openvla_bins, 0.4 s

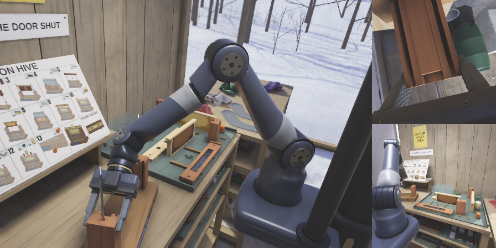R -192 232 601, -15 84 -52, 99 14 -6, 66. Base. Camera 639, 9 -90 -43

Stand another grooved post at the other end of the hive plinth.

127 135 130 128 128 128 130 128 128 128
